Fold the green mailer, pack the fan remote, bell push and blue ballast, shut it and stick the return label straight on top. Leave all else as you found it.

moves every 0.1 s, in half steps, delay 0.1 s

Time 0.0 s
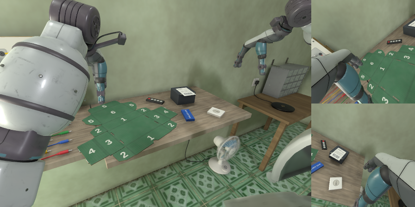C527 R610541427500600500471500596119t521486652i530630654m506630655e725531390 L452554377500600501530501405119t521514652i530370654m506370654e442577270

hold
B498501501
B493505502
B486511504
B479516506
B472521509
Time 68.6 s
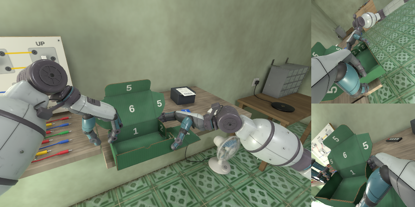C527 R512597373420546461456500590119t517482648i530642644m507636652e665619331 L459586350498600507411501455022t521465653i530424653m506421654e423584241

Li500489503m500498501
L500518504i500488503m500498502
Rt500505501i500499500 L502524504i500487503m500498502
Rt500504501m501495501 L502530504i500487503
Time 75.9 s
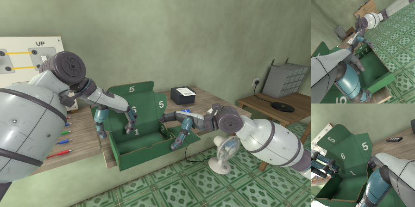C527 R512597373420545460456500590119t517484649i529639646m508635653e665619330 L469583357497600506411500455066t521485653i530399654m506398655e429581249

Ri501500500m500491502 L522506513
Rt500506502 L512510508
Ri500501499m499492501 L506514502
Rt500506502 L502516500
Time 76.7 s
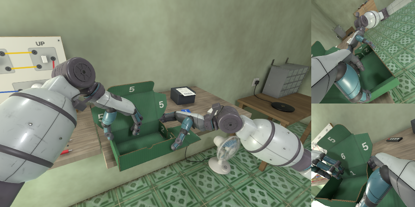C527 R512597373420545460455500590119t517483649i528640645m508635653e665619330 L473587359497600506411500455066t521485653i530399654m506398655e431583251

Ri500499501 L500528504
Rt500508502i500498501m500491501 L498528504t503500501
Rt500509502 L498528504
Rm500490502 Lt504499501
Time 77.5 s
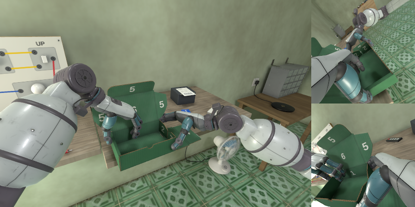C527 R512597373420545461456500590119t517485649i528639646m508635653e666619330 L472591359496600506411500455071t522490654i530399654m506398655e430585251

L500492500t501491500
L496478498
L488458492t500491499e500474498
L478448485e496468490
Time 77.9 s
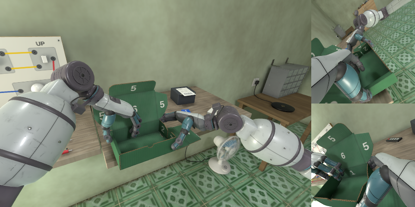C527 R512597373420545460455500590119t517485649i528639646m508636653e666619330 L471588359497600506411500455067t523486654i530399654m506398655e430585251

Rt501507502i501500500 L461454471e487476480
L449472456500498500500t499503500e473492461
L443490452t499505500e467506453
L451500457500498498500t499505500e469508455
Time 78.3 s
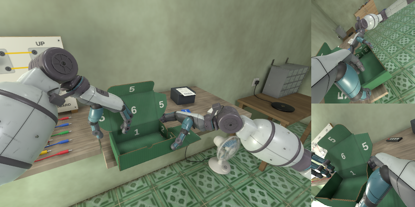C527 R512597373420545460456500590119t518485649i528639646m508635653e665619330 L463580352497600507411500454062t522481653i530399654m506398655e427580247

Rt499507502m500491501 L469506471e481510473
L484508486e490508486
L494514496
L498518500
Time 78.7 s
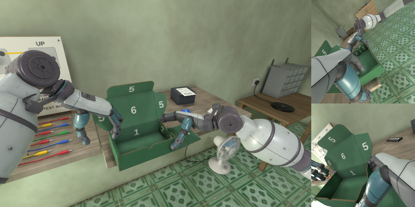C527 R512597373420545460456500590119t518484649i528639646m508635653e665619330 L457581347498600507411501454066t522485653i530399654m506398655e423582240

L500524500
L500524500
L500526500
L500524500
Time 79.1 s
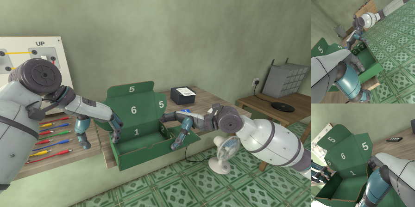C527 R512597373420545460456500590119t518484649i528639646m508635653e665619330 L457586347498600507411501454065t522485653i530399654m506399654e422585239

L498528502
L498532502
L498534502
hold
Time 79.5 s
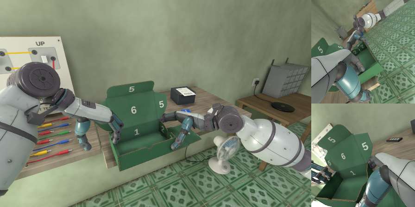C527 R512597373420545461456500590119t518484649i528639646m508636653e665619330 L458586347499600509412504454065t522485653i530400654m505400653e421587238

Lm501498503
Lm501497503
Li500498501m501497504
hold
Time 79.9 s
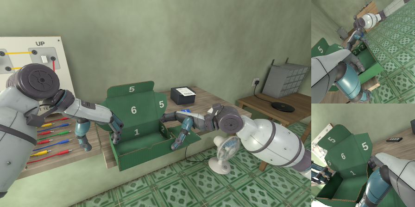C527 R512597373420545461456500590119t518484649i528639646m508636653e665619330 L458587347500600510412504454065t522485653i530400654m506400653e421587238

Rt499506501m500493501
Rt500502501m500498501 L496520504m501496504
R500502504t500499500m500501500 L496508504
Ri500501499 L502492506492500506500e510474514
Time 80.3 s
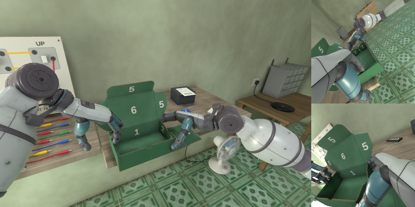C527 R512597373420545461456500590119t518483649i528639646m508636653e665619330 L457586347500600509412504454066t522485653i530398655m506399655e421587238

R498502502t500499499i500502499m500501499 L512478512492500508500i500500499
Ri500502498 L533472529490500510500i500501499
Rt500497498i500504497m500503498 L551480542488500512500m499501498
Rt500493496i501509494m499507494 L553508542488500512500m499502497
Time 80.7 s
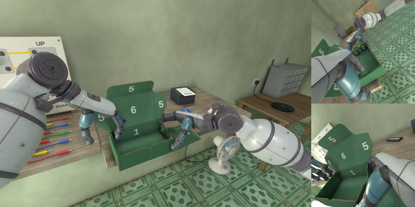C527 R512597373420546460456500590119t518482648i528641644m508638652e665619331 L461582350496600503411498454067t522485653i530399654m507396657e424582243

Rt502491496i501510494m499508493 L541538533490500508500
Rm498505495 L521564519494500504500m500501499e508520512
R500500500t502496498i501503499 L506578506e492536496
R508498504t502498499i501500501m499500500 L498574500e486540488
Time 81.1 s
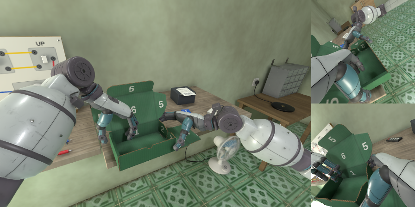C527 R512597373420546460456500590119t520473644i529651638m507645645e665619331 L468591356491600497412490454066t522485653i530399654m506398654e431581251

R520496509i501498502 L500556500e488532488
R541494521i500497502m500499500 L502536500
R561490528502500500500i500497502 L502522498
R565490526512498496500i500498502
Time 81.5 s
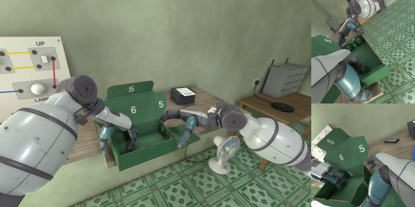C527 R518596376420546461456500590119t521471643i530649640m506645645e668619330 L468601356491600497412491454065t522485653i530400654m506398654e429587249

R559496518524494491500i500498503e541480483 L498512500
R548502505539490483500i500497503 Li501498501
R540504495551488480500
R534508489555486478500i500497501 Li501497501
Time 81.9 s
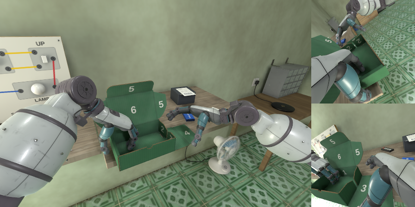C527 R530595379426559468451485586119t521472644i530646643m506644645e676616326 L468601356492600498412492454065t522485653i529400654m506398654e428588249

R532508489555486478500
R532506487555486478500
R532508487557486478500 Li501497501
R534508487557486478500
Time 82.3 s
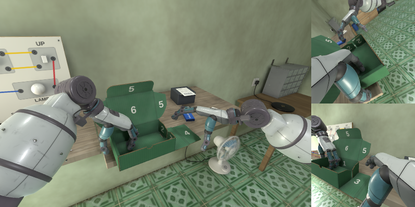C527 R537597377439579490439462570119t521472644i530644644m506644645e682612323 L468601356492600498412492454065t522485653i530400655m506398654e428588249

R534510487555486478500e537478479
R534510487555486478500 Li501496500
R534510485555486478500
R534512485555486478500
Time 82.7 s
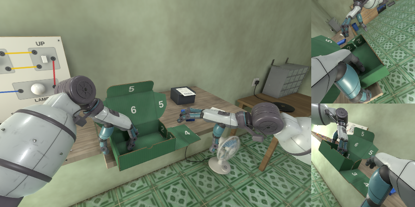C527 R545599375452586519426449545119t521472644i530644644m506644645e690609319 L468601356492600498412492454065t522485653i530400655m506398654e428588249

R534512485555486478500 Li501496500
R534512485555486478500 Li501495500
R534512485555486478500
R534514485555486478500
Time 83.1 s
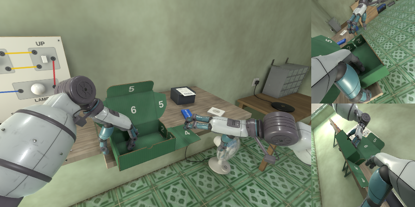C527 R553601373463579549415450516119t521472644i530644644m506644645e698606312 L468601356492600498412492454066t522485653i530400654m506398654e428588249

R534514485555486478500 Li501495501
R536514487555486478500
R536514487555488478500
R534516489555488478500
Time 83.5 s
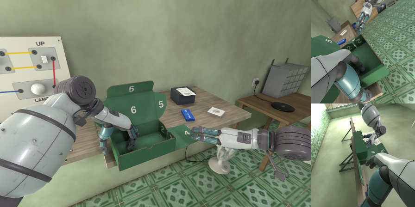C527 R561603371468559574408463489119t521472644i530644644m506644645e707602304 L468601356492600498412492454066t522485653i530399655m506398654e428588249

R534516489555486478500
R534516491553486480500
R534516495551488480500
R526514497541490483500
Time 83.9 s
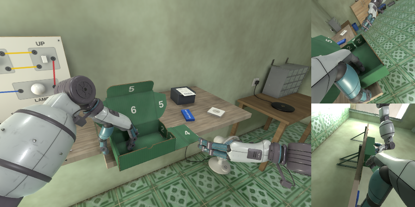C527 R568605369468531589405486470119t521472644i530644644m506644645e716597294 L468601356492600498412492454066t522485653i530399655m506398654e428588249

R518510499528492489500 Li501494500
R508506500514496494500
hold
hold
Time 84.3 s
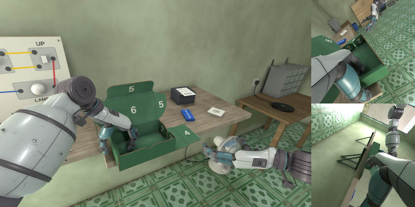C527 R571605369465517592406499465119t521472644i530644644m506644645e720594288 L468601356492600498412492454066t522485653i530399655m506398654e428588249

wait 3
R500500500
R500500498 Li501494500
hold
hold
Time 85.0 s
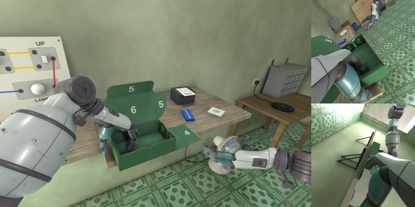C527 R571605368466517592406499465119t521472644i530644644m506644645e720594288 L468601356492600498412492454066t522485653i530399654m506398654e428588249

hold
R498518506t500503502i500499502m500497503
R494538510t500507504i500495504m500494505
R485556520t500510506i500492506m500491506
R479560531t500510506i500489507m500489506
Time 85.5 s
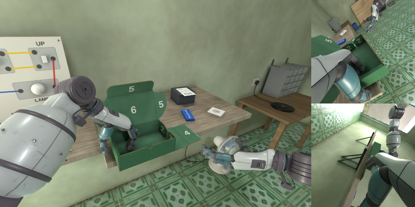C527 R571609369465518592406499465119t521475645i530643646m506642648e720595289 L468601356492600498412492454066t522485653i530399654m506398654e428588249

R471546545i500489506m500489505e469540539
R466522551t500506503i500488505m500489503e463530545
R467496547t500507502i500489502m500489501
R473480535498500500500t500509502i500490501m500489500
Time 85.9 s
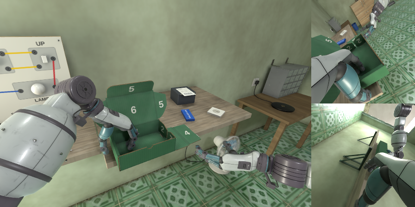C527 R565617377465517592406499465119t521485651i530629654m506628654e714602296 L468601356492600498412492454066t522485653i530399654m506398654e428588249

R487460524492500500500t500510501i500491500m500489500 Li500494501
R498448516488498500500t500509501i500491500m500489500
R502446512484494498500t500509500i500490500m500489500
R498454510482490497500t500509500i500490500m499489500
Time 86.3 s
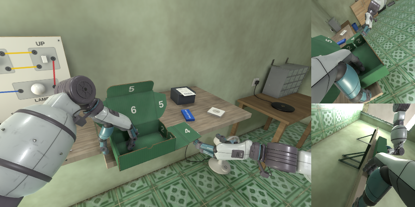C527 R562610383465521591406497465098t521497653i530616655m506614654e710601301 L468601356492600498412492454066t522485653i530399655m506398654e428588249

R494456512480488499500t500510500i500489500m499489500
R490460510478486501500t500510500i500489500m499489500 Li501494500
R488462510478484501500t500511500i500490500m500495500
R482462509476482499500t500510500i500496500m500496500
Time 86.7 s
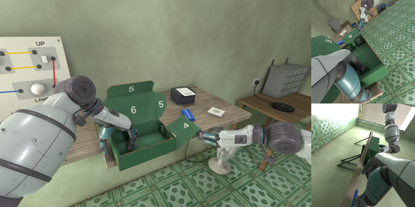C527 R561601384458533585410493458073t521508653i530602655m506600655e708595304 L468601356492600498412492454066t522485653i529399655m506398654e428588249

R474460507472480499500t500500499i500498500
R464458503468480499500t501509499i500492499m500495499
R460460501466480499500t501519498i500484498m500492499 Li501493500
R456464499466480499500t501524497i500484497m500493498
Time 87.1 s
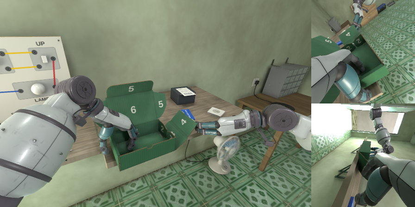C527 R556593385447548570416485448060t521516653i530596655m506595654e701595311 L468601356492600498412492454066t522485653i530399655m506398654e428588249

R454468497466480499500t499497501i500507501m500505501
R452470495466482497500m499509502
R448474494464484495500m499510502
R446478492464488495500t500495500
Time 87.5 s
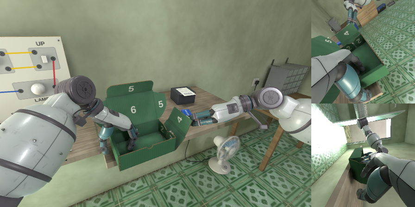C527 R546586383439563549424472441048t521525653i530593655m506594654e688595321 L468601356492600498412492454066t522485653i530399655m506398654e428588249

R444482488464490493500m500503500
R442484486464490493500
R438486486464492491500e425482538
R434492486464494491500m500500499e429482532
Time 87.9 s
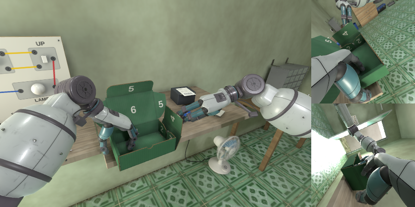C527 R535582379439575525428460443057t521520653i530596655m506599655e673594331 L468601356492600498412492454066t522485653i530399654m506398654e428588249

R432496484466494489500m500499500e423484532
R432510486466496487500m500499500e425492528 Li502494500
R434522492468496485500m500499500e427492524 Li502494501
R444532498474498485500m500498500
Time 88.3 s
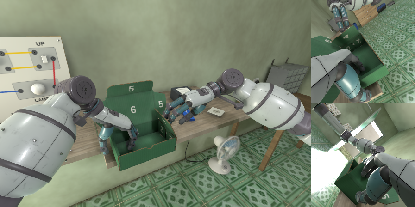C527 R522581375444583502427452451056t521520653i530593655m506598655e657591337 L468601356492600498412492454066t522485653i530399654m506398654e428588249

R460532501482500487500i500504500
R478524501488502492500 Li501495500
R492514502 Li500497500
Li500499500
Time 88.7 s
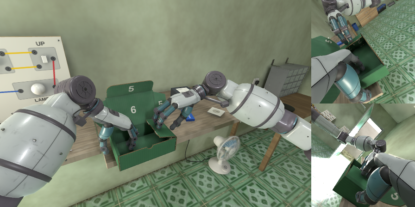C527 R513587373451587489424452457056t521520653i530596655m506596655e647590340 L468601356492600498412492454068t522485653i531395655m506398654e428588249

hold
Li500501500
Li500502500
R496504504502500498500t500503500i500497500m500496500 Li500503500
R492508506502500494500t500505500i500495500m500495500 Li500503500
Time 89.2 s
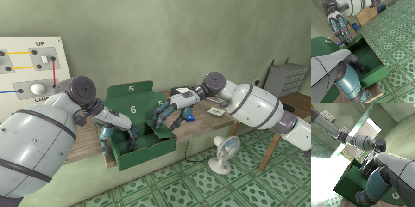C527 R513587373451587489423452458057t521520653i530598655m506596655e647591340 L468601356492600498412492454068t522485653i530395655m506398654e428588249

R488512508502500486500m500495500 Li500504500
R484518510505500478500t500504500i500495500m500495500 Li499504500
R484522508509500472500t500503500i500495500m500495500 Li499505500
R486526504511502470500t500503500i500495500m500495500e470456503 Li499505500
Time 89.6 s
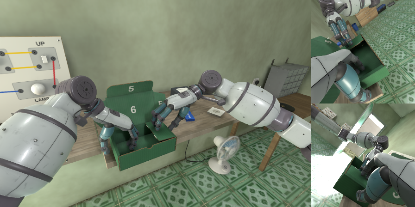C527 R512589375459591490420459456047t521525653i530593655m506591655e643587341 L469601356492600498412492454068t522485653i530396654m506398654e428588249

R492526502513504470500t500503500i500495500m500500499 Li500506500
R496524502515504472500t500504500i500495500m500502500 Li500507500
R498524502513502476500t500504500i500499500m500502500
R500522504509502480500t500504500 Li500507500
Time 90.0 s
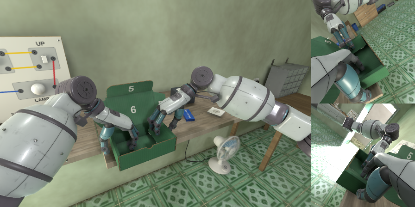C527 R511594375478598499413480456040t521528653i530588655m506589654e638579342 L469601356492600498412492454067t522485653i530396654m506398654e428588249

R502518504506502486500t500504500i500501500 Li500507500
R504516504504500490500t500504500
R504512504504500494500t500504500
R504510504502500496500t500504500
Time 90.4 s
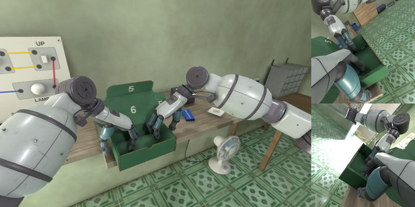C527 R512597376488599504411491456036t522533653i530589655m506590654e635577342 L469601356492600498412492454066t522485653i530400654m506398654e428588249

R506508504
Rt500503500 Li500503501
R504506504498500502500t499503500 Li500502501
R502504504t499503500
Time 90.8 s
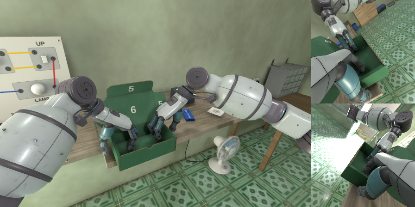C527 R513598376490599505411493455032t522537653i530589655m506590654e636577342 L469601356492600498412492454065t522485653i530401654m506398654e428588249

R502504504498500506500t500503500 Li500501500
R502500504496500510500t500503500i500499500e516510498
R504500504494500512500t500503500 Li500499500
R504498504494500512500t500503500
